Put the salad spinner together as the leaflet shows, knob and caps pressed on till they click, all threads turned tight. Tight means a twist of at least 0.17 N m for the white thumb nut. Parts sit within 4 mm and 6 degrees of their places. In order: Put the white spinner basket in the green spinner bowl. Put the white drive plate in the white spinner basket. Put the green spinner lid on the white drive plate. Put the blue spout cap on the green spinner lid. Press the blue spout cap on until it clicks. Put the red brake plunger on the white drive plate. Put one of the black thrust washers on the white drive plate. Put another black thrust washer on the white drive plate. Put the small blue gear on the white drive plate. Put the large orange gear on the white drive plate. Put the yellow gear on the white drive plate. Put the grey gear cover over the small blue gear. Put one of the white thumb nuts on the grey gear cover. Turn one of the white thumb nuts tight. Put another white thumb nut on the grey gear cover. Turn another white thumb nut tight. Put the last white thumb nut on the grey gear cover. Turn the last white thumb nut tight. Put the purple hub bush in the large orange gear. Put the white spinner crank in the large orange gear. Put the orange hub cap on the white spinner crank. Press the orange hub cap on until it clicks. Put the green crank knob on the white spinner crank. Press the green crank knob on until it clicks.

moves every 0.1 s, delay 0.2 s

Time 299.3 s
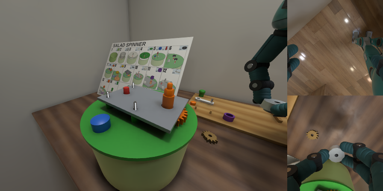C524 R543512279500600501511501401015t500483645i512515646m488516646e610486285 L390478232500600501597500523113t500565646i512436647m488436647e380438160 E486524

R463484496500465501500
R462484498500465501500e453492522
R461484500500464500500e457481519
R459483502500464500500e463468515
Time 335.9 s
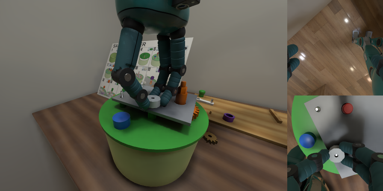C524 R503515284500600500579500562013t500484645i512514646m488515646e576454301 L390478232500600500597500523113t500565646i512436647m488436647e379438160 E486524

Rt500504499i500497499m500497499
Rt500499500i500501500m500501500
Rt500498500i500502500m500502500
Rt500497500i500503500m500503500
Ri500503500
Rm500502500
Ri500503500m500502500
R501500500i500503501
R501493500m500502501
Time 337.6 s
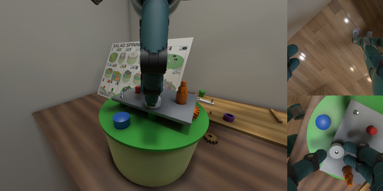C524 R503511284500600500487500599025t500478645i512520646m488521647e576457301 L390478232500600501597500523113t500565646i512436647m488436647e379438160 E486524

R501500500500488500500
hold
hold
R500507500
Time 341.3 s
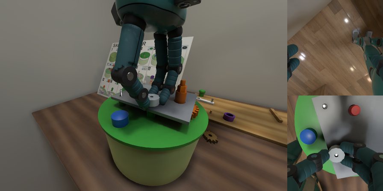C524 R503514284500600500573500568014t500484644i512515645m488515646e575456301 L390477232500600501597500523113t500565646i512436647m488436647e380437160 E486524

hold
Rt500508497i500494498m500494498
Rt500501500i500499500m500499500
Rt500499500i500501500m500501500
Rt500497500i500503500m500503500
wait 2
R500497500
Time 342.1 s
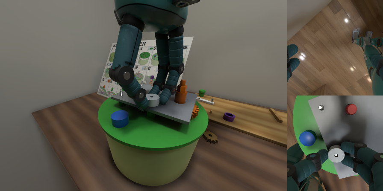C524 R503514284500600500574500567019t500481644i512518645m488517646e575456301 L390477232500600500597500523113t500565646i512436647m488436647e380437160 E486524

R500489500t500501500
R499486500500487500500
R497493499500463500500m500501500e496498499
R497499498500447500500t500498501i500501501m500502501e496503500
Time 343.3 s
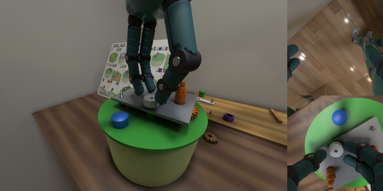C524 R504511284500600500452500588025t500478646i512521647m488521647e575459301 L390478232500600501597500523113t500565646i512436647m488436647e379438160 E486524

hold
R500507500
R500513500t500504500i500496500m500495500
R500509500t500505500i500495500
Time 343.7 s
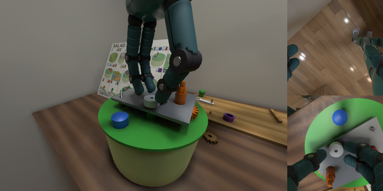C524 R504513284500600500452500587025t500478646i512521647m488521647e575459301 L390478232500600501597500523113t500565646i512436647m488436647e380438160 E486524

Rt500505500i500495500m500495500
R500500500t500501500i500495500m500496500
Rt500507497i500496498m500495498
Rt500514494i500491496m500490496
R500501500500502500500t500519492i500488495m500487494
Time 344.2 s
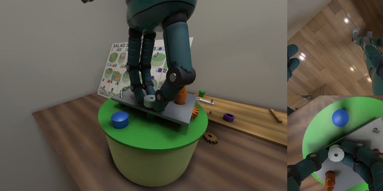C524 R504514284500600500452500587018t500481646i512516647m488516647e576461302 L390478232500600501597500523113t500565646i512436647m488436647e379438160 E486524

R500501500500509500500t500518492
R500502500500517500500t500518492i500488495m500487495
R500502500500520500500
R500502500500519500500i500489496m500486495
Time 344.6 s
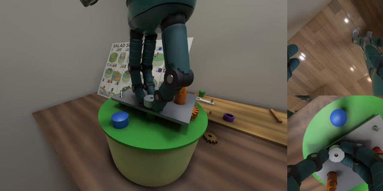C524 R504515284500600500467500595014t500484645i512515645m488516646e576461302 L390478232500600501597500523113t500565646i512436647m488436647e379438160 E486524

R500502500500512500500
hold
hold
R500501500499510500500
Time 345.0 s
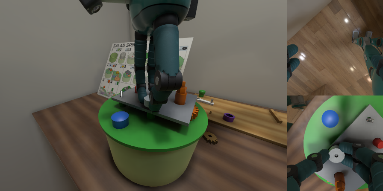C524 R503515284500600501481499598013t500484644i512514645m488515646e576460302 L390478232500600500597500523113t500565646i512436647m488436647e379438160 E486524

R500501500499518499500
R500502500500521499500
R501502500500520500500
R501501500500513500500i500493497m500485494
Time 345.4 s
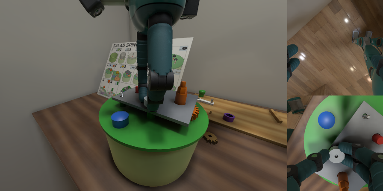C524 R503515284500600500502500600013t500484645i512512645m488516646e575460302 L390478232500600500597500523113t500565646i512436647m488436647e380438160 E486524

hold
hold
hold
Rt500509497i500496499m500492498
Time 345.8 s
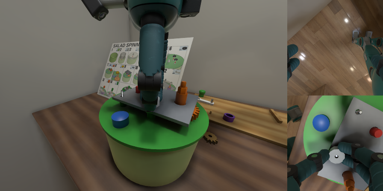C524 R503515284500600501513499599013t500484645i512512645m488516646e575459302 L390478232500600500597500523113t500565646i512436647m488436647e380438160 E486524

Rt500499500i500499500m500499500
Rt500498500i500501500m500501500
Rt500498500i500503500m500503500
Rt500498500i500504500m500503500
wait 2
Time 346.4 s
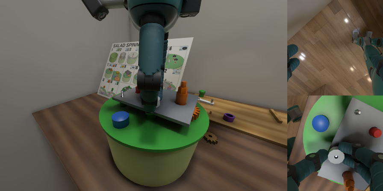C524 R503515284500600501513499599019t500480645i512515645m488518646e575459302 L390478232500600500597500523113t500565646i512436647m488436647e380438160 E486524

R501501500i500502500m500502501
R501495500m500503501
R501483500e501487499
R507472502500496500500t500497500i500505500m500504500e508481496
R519467505500491500500t500496500i500506501
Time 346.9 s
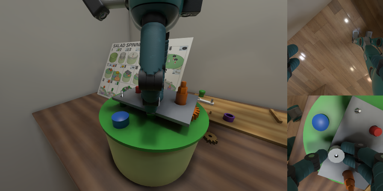C524 R504513284500600500513500599022t500480645i512518645m488520647e575457301 L390478232500600500597500523113t500565646i512436647m488436647e380438160 E486524

R532471509500485500500i500505501m500502500
R543482512499481500500
R550491512499478500500
R553497510500475500500
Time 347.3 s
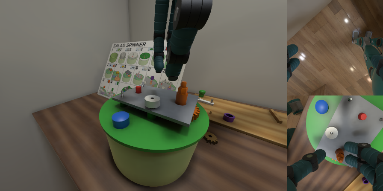C524 R517500288500600500492500600030t500476645i512523646m488523647e590452296 L390478232500600501597500523113t500565646i512436647m488436647e380438160 E486524

R553502506501473500500
R552508503500471500500
R552513500500470500500
R551516497500469500500
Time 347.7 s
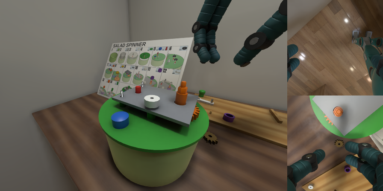C524 R537500290500600500459499591030t500476645i512523646m488523647e613453282 L390478232500600501597500523113t500565646i512436647m488436647e380438159 E486524

R550518494501468500500
R549519492501468500500
R549520492501468500500
R548521492500468500500
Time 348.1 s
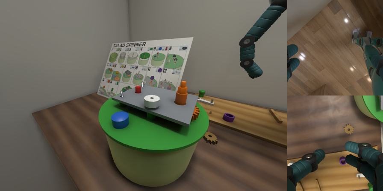C524 R563508287499600500418499557030t500476645i512523646m488523647e631448258 L390478232500600501597500523113t500565646i512436647m488436647e379438159 E486524

R548521492500469499500e507472446
R549520492501471500500e501477451
R548521492501472500500e497479459
R548522492501474500500e495483468
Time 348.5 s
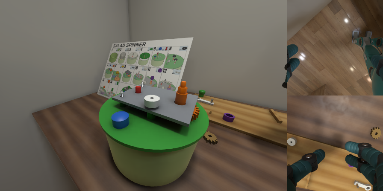C524 R584517283499600500401500515030t500476645i512523646m488523647e635436233 L390478232500600500597500523113t500565646i512436647m488436647e380437160 E486524

R547526493501477499500
R544529493501479499500
R533530494500484499500
R518527497500490500500
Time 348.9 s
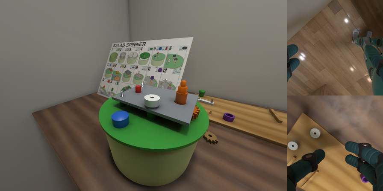C524 R605529280500600500402500479030t500476645i512523646m488523647e633430223 L390478232500600501597500523113t500565646i512436647m488436647e380437160 E486524

R507519499500494500500
R502508499
hold
R500500500
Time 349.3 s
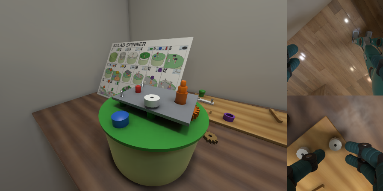C524 R610537279500600500405499469030t500476645i512523646m488523647e633432226 L390478232500600500597500523113t500565646i512436647m488436647e380437160 E486524

hold
R500505500
R499512500
R500517500
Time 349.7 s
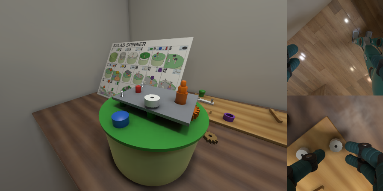C524 R610537279500600500405500469030t500476645i512523646m488523647e634432226 L390478232500600501597500523113t500565646i512436647m488436647e380437160 E486524

R500518500
R500513500
hold
R500501500
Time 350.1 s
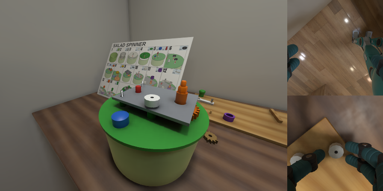C524 R610545279500600500405500469030t500476645i512523646m488523647e635435231 L390478232500600500597500523113t500565646i512436647m488436647e379437160 E486524

Rt500503500i500497500m500496500
Rt500509500i500491500m500495500
Rt500504500m500495500
Rt500504500i500496500m500495500
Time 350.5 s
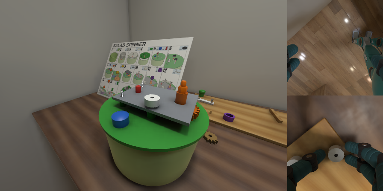C524 R610545279500600500405500469021t500481645i512518646m488520647e635435231 L390478232500600500597500523113t500565646i512436647m488436647e380437160 E486524

Rt500504500i500497500m500495500
Rt500501500i500499500m500499500
Rt500506498i500496499m500496498
Rt500510496i500492497m500492497
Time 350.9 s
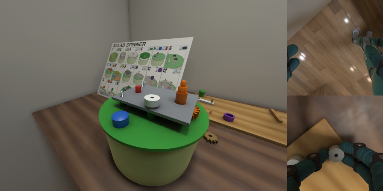C524 R610545279500600500405500469017t500482646i512516647m488517647e635435231 L390478232500600500597500523113t500565646i512436647m488436647e380437160 E486524

Rt500512495i500491496m500491496
Rt500512496i500490497m500490497
Rt500510497i500492498m500492498
Rt500508497i500494498m500494498
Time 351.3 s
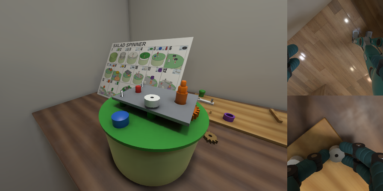C524 R610545279500600500405500469014t500484645i512514646m488516646e635435231 L390478232500600500597500523113t500565646i512436647m488436647e380437160 E486524

hold
R500498500m500493498
R498486500500498500500
R493474502500494500500
R480468504500488500500
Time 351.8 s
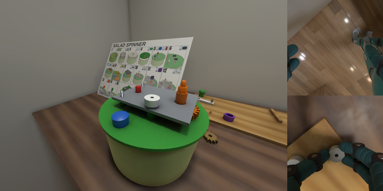C524 R610542279500600500405500468014t500484645i512514646m488517647e634434230 L390478232500600500597500523113t500565646i512436647m488436647e379437160 E486524

R466467508500482500500
R458470510500477500500i500493498
R454475511500474500500t500510496i500492497m500492497
R453478512500471500500t500511496i500491497m500491497
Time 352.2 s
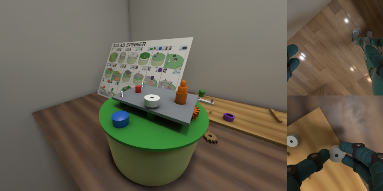C524 R599530281500600500414500449014t500484645i512514646m488516647e634434229 L390478232500600501597500523113t500565646i512436647m488436647e380437160 E486524

R452479512500469500500t500511495m500490496
R452479512500467500500
R452479512500465500500
R453479512500465501500
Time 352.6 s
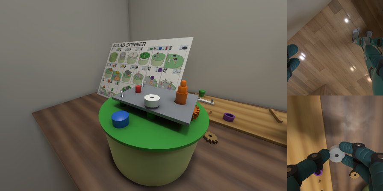C524 R578520287501600500445501416014t500484645i512514646m488516646e634443246 L390478232500600500597500523113t500565646i512436647m488436647e379437160 E486524

R453480511500465501500t500509496i500492497m500492497e477517552
R454481511500465500500t500508497i500493498m500493498e470514552
R454480511500464500500i500494498m500494498
R453482510500464500500
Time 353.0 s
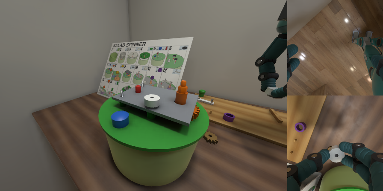C524 R557511292500600500496500400014t500484645i512514646m488516646e625452270 L390478232500600500597500523113t500565646i512436647m488436647e379437160 E486524

R452483509501465500500
R451484508500465500500
R449487506500465501500
R447491502500467501500m500493498e448501528
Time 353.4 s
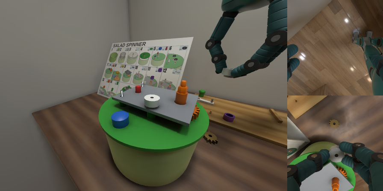C524 R536503297501600500549500413014t500484645i512514646m488516646e605456289 L390478232500600500597500523113t500565646i512436647m488436647e379437160 E486524

R447494500501468500500e447499523
R447498497501470500500m500494498
R447503494500473501500
R449510493500476501500m500493497
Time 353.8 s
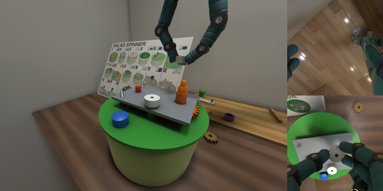C524 R513499298501600500585499448014t500484645i512514646m488516646e581457300 L390478232500600500597500523113t500565646i512436647m488436647e380437160 E486524

R454516493501479501500t500510496i500492497m500492497
R470521495500486501500t500511496i500491497m500491497
R486522498500492501500
R496514500t500509496i500492497m500492497
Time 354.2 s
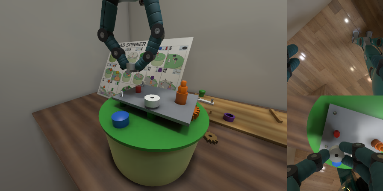C524 R491505295501600500598499482014t500484645i512514646m488516646e563462303 L390478232500600500597500523113t500565646i512436647m488436647e380437160 E486524

R500504500t500507498i500494498m500494498
hold
R500500500500500500500
Rt500508497
